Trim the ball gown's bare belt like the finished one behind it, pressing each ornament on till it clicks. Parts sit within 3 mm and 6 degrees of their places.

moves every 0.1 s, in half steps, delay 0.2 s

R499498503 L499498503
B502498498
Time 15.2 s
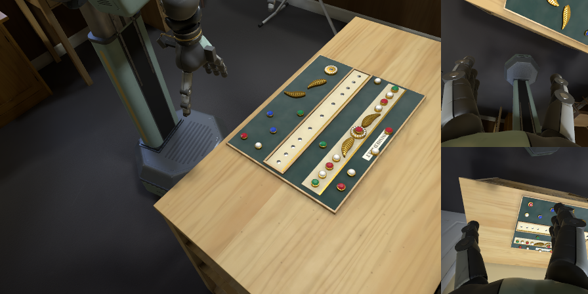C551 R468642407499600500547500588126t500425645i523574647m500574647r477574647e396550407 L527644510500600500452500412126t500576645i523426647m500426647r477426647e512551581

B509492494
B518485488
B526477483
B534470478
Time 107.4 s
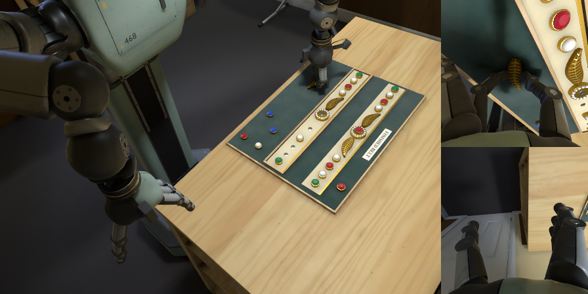C551 R448642318499600501569500572126t500425645i523574647m500574647r477574647e379550337 L552700467500600499514499401018t500519646i523400631m500483647r477398629e545594532

Lr500503503
hold
Li500498498m500503499r500501500
hold
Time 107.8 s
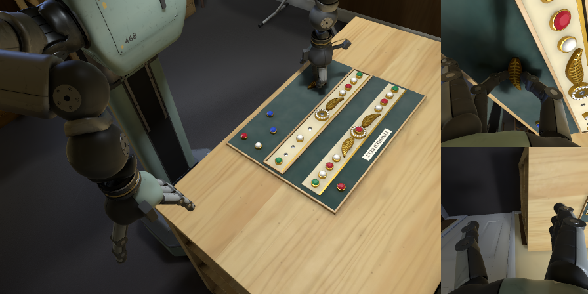C551 R448642318499600501569500572126t500425645i523574647m500574647r477574647e379550337 L552700467500600499514499401018t500519646i523404635m500484647r477401633e545594532

Lr500501500
L497502505
L497500505
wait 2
L498496502
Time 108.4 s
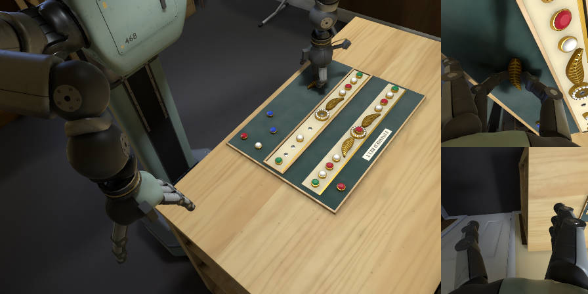C551 R448642318499600501569500572126t500425645i523574647m500574647r477574647e379550337 L552700467500600499514499401017t500519646i523405635m500484647r477403633e545594533

L498492502
L498480500
L498470498502498500500
L492462479500490500500
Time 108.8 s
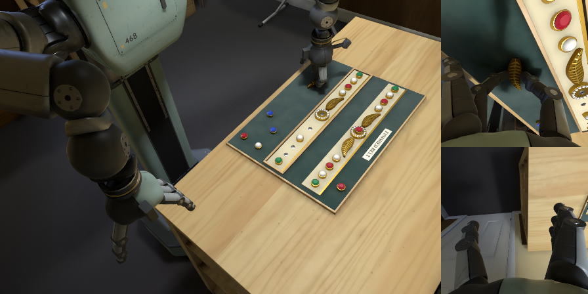C551 R448642318499600501569500572126t500425645i523574647m500574647r477574647e378550337 L552698467500600500514500401017t500519645i523405635m500484647r477403633e545593533

L486462454500482500500
L479474429500472500500
L474490407500464500500
L472498398500460500500
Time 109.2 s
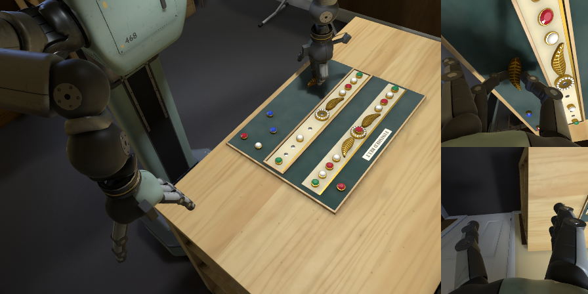C551 R448641318499600500569500572126t500425645i523574647m500574647r477574647e379550337 L549691458500600500527500404017t500519645i523405635m500484647r477403633e548590525

L470498396500458500500
L471498400500458500500
L472498404500460500500
L474502417500466498500
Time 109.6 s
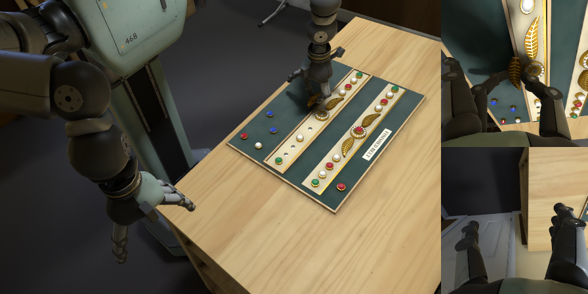C551 R448642318499600501569500572126t500425645i523574647m500574647r477574647e378550337 L543691435500600500555501416017t500519645i523405635m500484647r477403633e553589502

L480506435498472498500
L489506457498482500500e496502454
L494504479498490500500
L496502493
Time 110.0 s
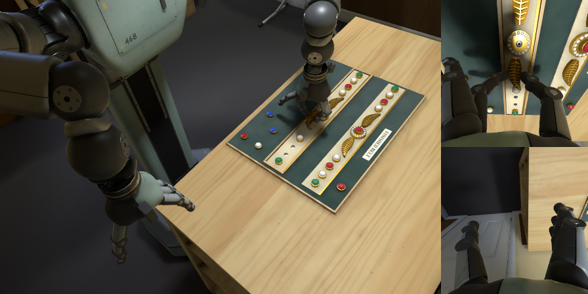C551 R448642318499600501569500572126t500425645i523574647m500574647r477574647e378550337 L539692421500600500571500429017t500519645i523405635m500484647r477403633e553590488

hold
hold
L498498502500500500500
hold
hold
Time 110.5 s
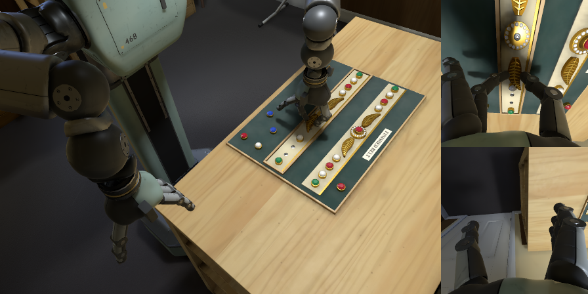C551 R448642318499600501569500572126t500425645i523574647m500574647r477574647e378550337 L539693419500600500573500431017t500519645i523405635m500484647r477403633e553590485

hold
hold
L500498502
L501498504
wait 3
L498516500
L500530500
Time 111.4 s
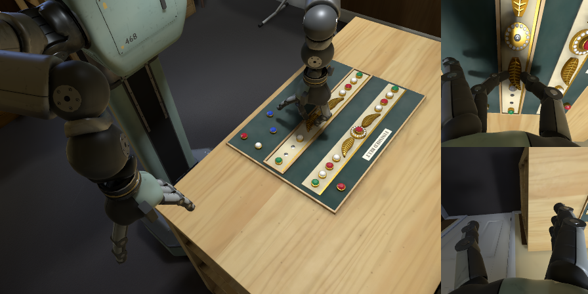C551 R448642318499600501569500572126t500425645i523574647m500574647r477574647e378550337 L539693419500600500573500431017t500519645i523405635m500484647r477403633e553590485

L500528502
L500518502
L498510502
hold
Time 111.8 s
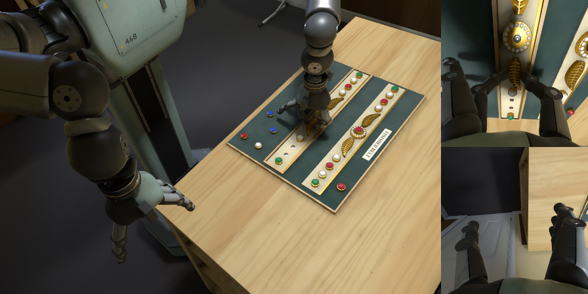C551 R448642318499600501569500572126t500425645i523574647m500574647r477574647e378550337 L539698419500600500572500431017t500519645i523405635m500484647r477403633e553593484

hold
hold
hold
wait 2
Lt500499500i500498498m500502500
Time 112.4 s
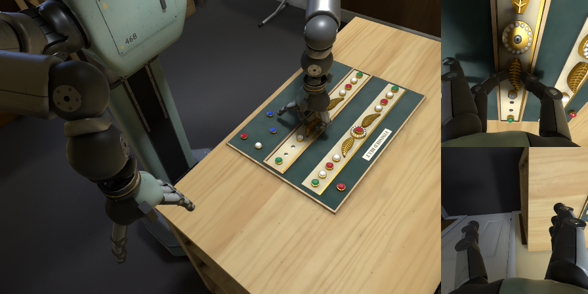C551 R448642318499600501569500572126t500425645i523574647m500574647r477574647e378550337 L539699419500600500573500431017t500518645i523405636m500484647r477403633e553594484

Lt500499500i500499500m500501500
L498498502t500501500m500499500
hold
Lt500502500i500499500m500499500
Lt500498499i500493494m500503499r500494496
L498490500t500498499m500506499
L498480500t500499500
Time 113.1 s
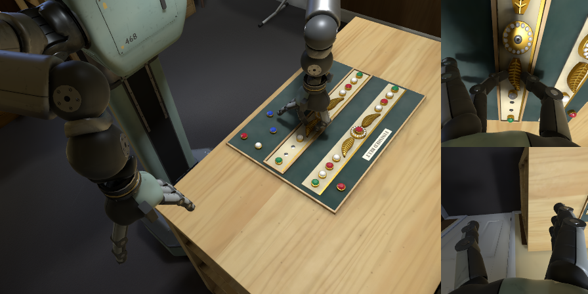C551 R448642318499600501569500572126t500425645i523574647m500574647r477574647e378550337 L539699419500600500573500431019t500520645i523404635m500483647r477403633e553594484

L496484501t500492497m500512495
L492494502t500476489i500499499m500533481r500503503
Lt500463477i500502502m500547463r500506505
Lt500464476i500505504m500543462r500508507
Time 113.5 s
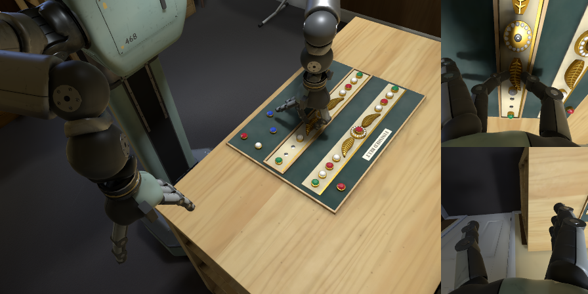C551 R448642318499600501569500572126t500425645i523574647m500574647r477574647e378550337 L538696419500600500573500431003t500514644i523401633m500494643r477398630e553592484

L498500502t500469480i500506505m500537469
Lt500504504i500494494m500491507r500495495
L498502502t500503504
Lt500493498i500493494m500509497r500495496
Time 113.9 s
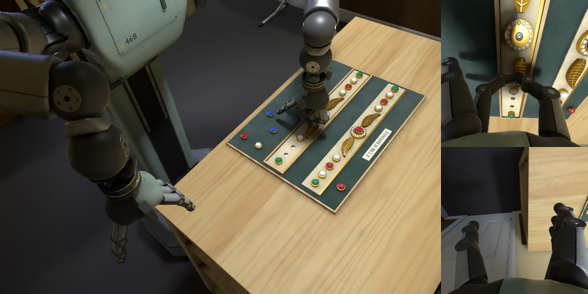C551 R448642318499600501569500572126t500425645i523574647m500574647r477574647e378550337 L538696419500600500573500431000t500510642i523406636m500498641r477405635e553592484

Lt500502501i500494495m500495502r500498498
Lt500501501i500495495m500496502r500498499
L498506502i500496496
L499518504i500497497r500496497
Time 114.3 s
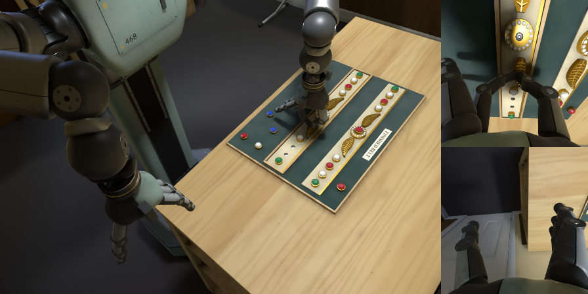C551 R448642318499600501569500572126t500425645i523574647m500574647r477574647e378550337 L538696419500600500573500431000t500510644i523400632m500493645r477400631e553593484

L497530505i500498498r500497497
L495540507t500504502
L494542509t500506504
Lt500508506
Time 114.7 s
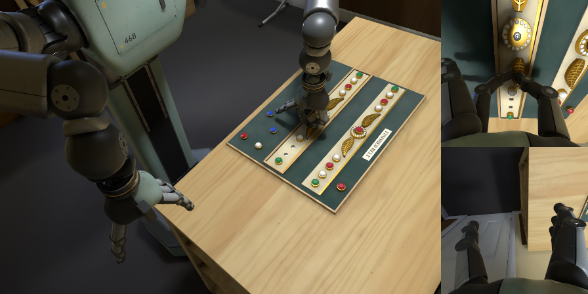C551 R447641318499600501569500572126t500425645i523574647m500574647r477574647e379550337 L539697418501600498573498431000t500506641i523402633m500490647r477397629e553593484

Lt500510507i500498498
Lt500511507
Lt500515508m500500499
L490530512t500521508i500498498m500496499r500500501
L492516512t500527508m500491499
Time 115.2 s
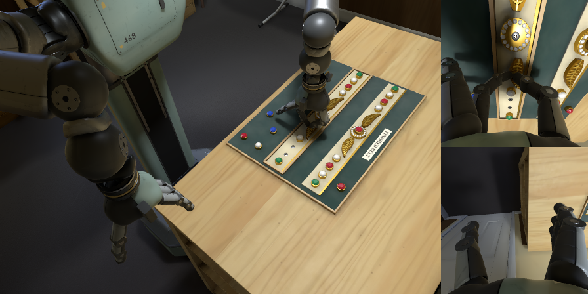C551 R447642318499600501569500572126t500425645i523574647m500574647r477574647e379550337 L539697418502600498573497431000t500506640i523403634m500489647r477397629e553594484

L494502509t500533507i500497497m500488500
L497490507t500533506m500491500
L484478503t500528503i500495496
L461466500t500500499m500499500
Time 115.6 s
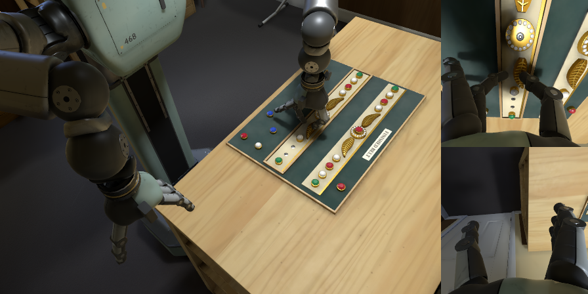C551 R448642318499600501569500572126t500425645i523574647m500574647r477574647e379550337 L538696419500600500573500431034t500530648i523405636m500479646r477398630e553593485

L430472498t500488497
L407486497t500485497i500496496
L397496495i500496496e488492443
L396500493e484476432
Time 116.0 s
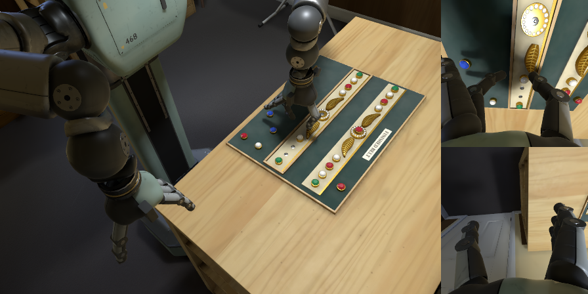C551 R448641318499600501569500572126t500425645i523574647m500574647r477574647e378550337 L527691419500600500573500431037t500532647i523401632m500477646r477398630e552591483

L395500496500500500500e478482425
L395500498t500498500
L407506497
L424514498
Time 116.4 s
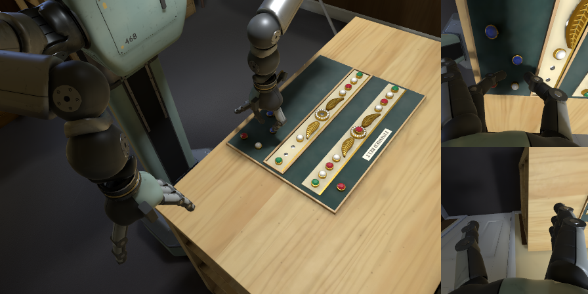C551 R448642318499600501569500572126t500425645i523574647m500574647r477574647e378549337 L502691417500600500573500431030t500525645i523401633m500478646r477398630e548588465

L449514499
L469510500
L486506503
hold
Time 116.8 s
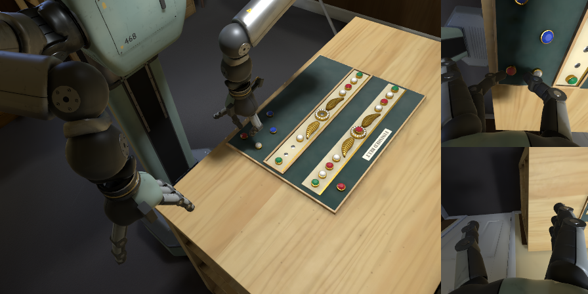C551 R448642318499600501569500572126t500425645i523574647m500574647r477574647e378549337 L489694417500600500573500431029t500524645i523401633m500478646r477398630e543592455

hold
hold
hold
L498516502
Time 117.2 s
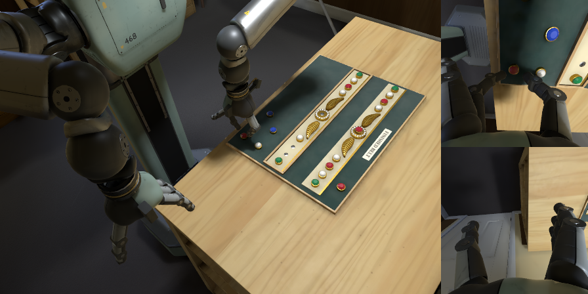C551 R448642318499600501569500572126t500425645i523574647m500574647r477574647e378549337 L489694417500600500573500431029t500524645i523401633m500478646r477398630e543592455

L497530505t500498500
L497532505t500495500m500504501
L500524502t500495500
L498514502t500495500m500505500
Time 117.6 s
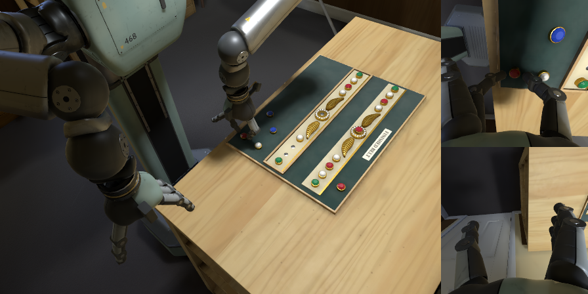C551 R448642318499600501569500572126t500425645i523574647m500574647r477574647e378549337 L488699417500600500573500431028t500523645i523401633m500478646r477398630e543595455

Lt500495500m500505500
Lt500495500m500505500
L499508504t500494500m500505500
Lm500505500
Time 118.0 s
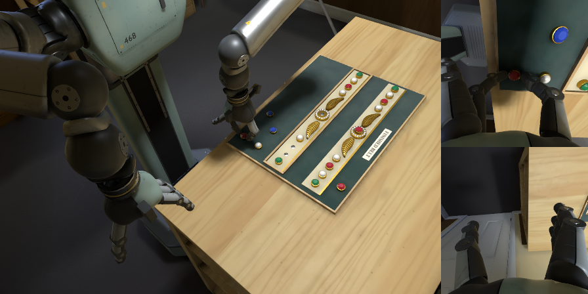C551 R448642318499600501569500572126t500425645i523574647m500574647r477574647e379549337 L489700417500600500573499431021t500520645i523401633m500481646r477398630e543596454

Lt500498499m500502499
L497508505t500498499i500497498m500502499r500501500
Li500498498
Li500499499r500501501
hold
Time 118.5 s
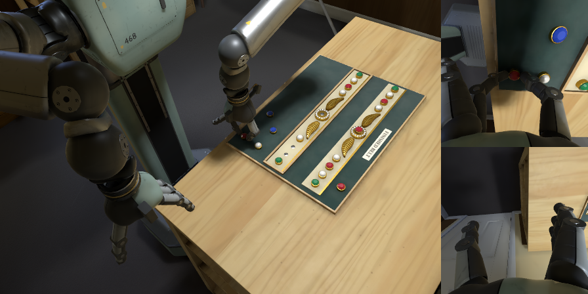C551 R448642318499600501569500572126t500425645i523574647m500574647r477574647e378550337 L489700417501600499573499431020t500519645i523400632m500482646r477400632e543596454

Li500502502
hold
L497506505
L497500505i500500499
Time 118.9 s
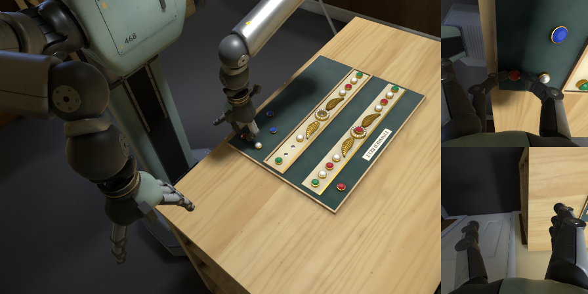C551 R448642318499600501569500572126t500425645i523574647m500574647r477574647e378549337 L489700417500600499573499431020t500519645i523400631m500482646r477401632e543596454

L497494505
L499482504
L502468502
L519460494
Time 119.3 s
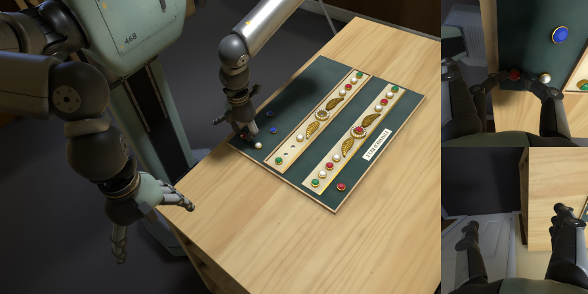C551 R448642318499600501569500572126t500425645i523574647m500574647r477574647e378550337 L488699417500600500573500431019t500519645i523404635m500482646r477400632e543595454

L541462483
L566476472e512470530
L584490462
L591498458
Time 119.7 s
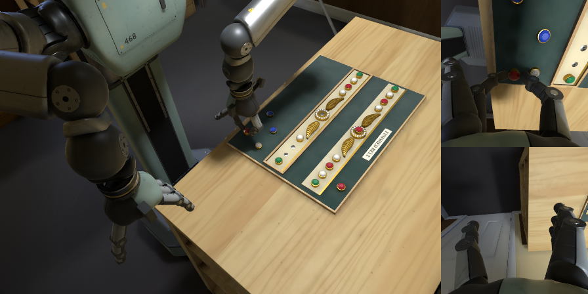C551 R448642318499600501569500572126t500425645i523574647m500574647r477574647e378550337 L495692414500600500573500431019t500519645i523405636m500482646r477400632e545589459

L590500461
L579504467
L562506475
L537506484
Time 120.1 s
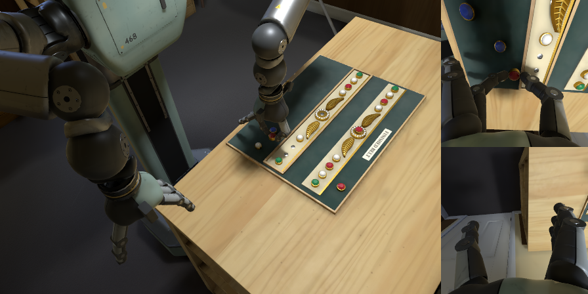C551 R448642318499600501569500572126t500425645i523574647m500574647r477574647e378550337 L512691406500600500572501431019t500519645i523405636m500482646r477400632e547588463

L521504492
L508502498
hold
L500498502
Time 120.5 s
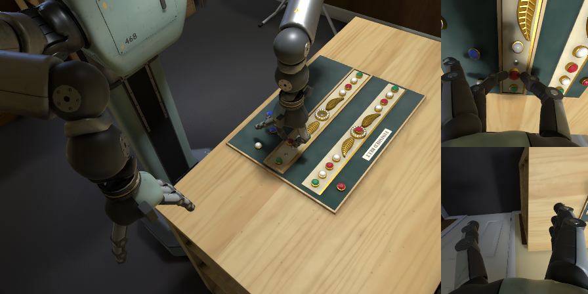C551 R448642318499600501569500572126t500425645i523574647m500574647r477574647e378550337 L522693401500600500572500431019t500519645i523405636m500482646r477400632e547589463

hold
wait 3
L504514509
L511530512
L508528511
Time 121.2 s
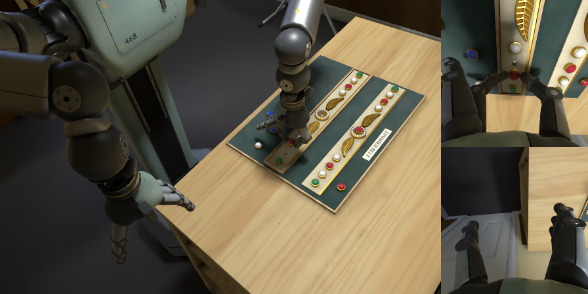C551 R448642318499600501569500572126t500425645i523574647m500574647r477574647e378549337 L522693401500600500572500431019t500519645i523405636m500482646r477400632e547590464

L503516504
L498508502
L498504502
hold
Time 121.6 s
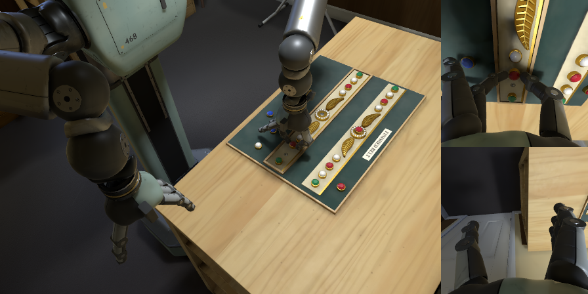C551 R448642318499600501569500572126t500425645i523574647m500574647r477574647e378550337 L524698403500600500573500431019t500519645i523405636m500482646r477400632e547592464

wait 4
L498498502t500499500i500498498m500501500
Lt500501500i500499500m500501500
Lm500499500
Lt500501500
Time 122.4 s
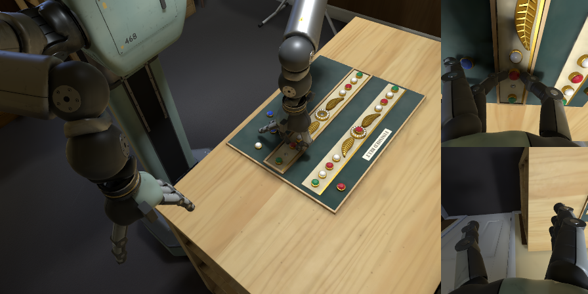C551 R448642318499600501569500572126t500425645i523574647m500574647r477574647e378550337 L524699403500600500573500431020t500519645i523406636m500482647r477400632e548592464

Lt500501500i500499500m500498500
L500496502t500498500i500492493m500502500r500497497
L500482502t500494500m500505500
L498472502
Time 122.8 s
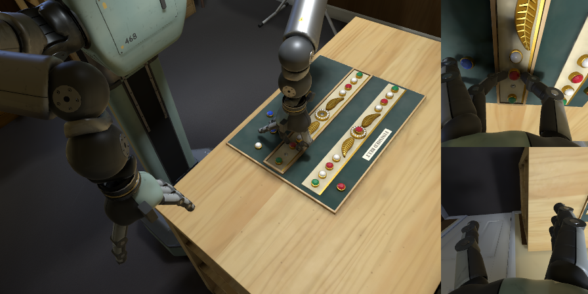C551 R448642318499600501569500572126t500425645i523574647m500574647r477574647e378550337 L524699403500600500573500431022t500520645i523403634m500481647r477400632e548592464

L495478503t500494500m500505500
L495490505t500495500m500505500e497490496
L497498505m500505500
L498500502t500485493i500498498m500521490r500499499
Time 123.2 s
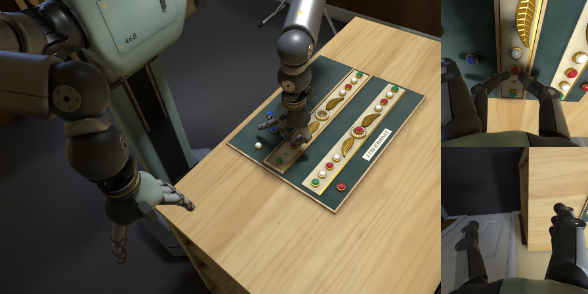C551 R448642318499600501569500572126t500425645i523574647m500574647r477574647e378550337 L523695403500600500573500431009t500514645i523401633m500487647r477400632e548590465

Lt500499500i500496497m500501500r500497497
L500502502i500497498m500498501r500496496
L498512502i500496496r500496496
L498524502i500498498m500498501r500497498
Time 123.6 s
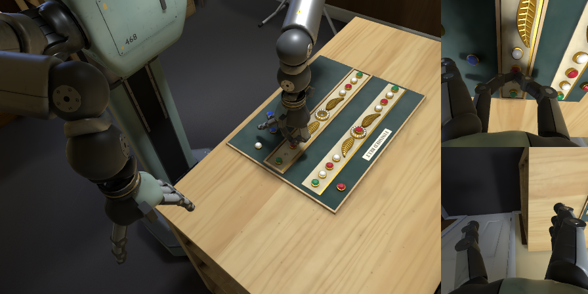C551 R448642318499600501569500572126t500425645i523574647m500574647r477574647e378550337 L523695403500600500573500431000t500509644i523400632m500493645r477401632e548589465

L501530504i500497497
L499538506t500502501i500497497r500496496
L499538506i500496497r500498498
Lt500503502
